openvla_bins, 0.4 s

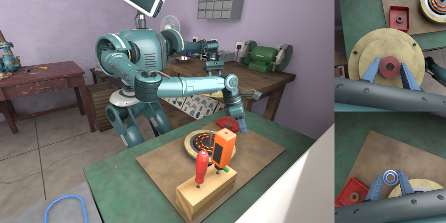R 314 67 720, 44 84 31, -30 46 -84, 34. L 277 -165 1011, 11 99 5, -97 12 -23, 47. Base. Camera 1272, 1 -88 -48

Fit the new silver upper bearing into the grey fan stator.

57 114 111 127 142 136 0 128 128 128 128 128 128 85 128 128 128
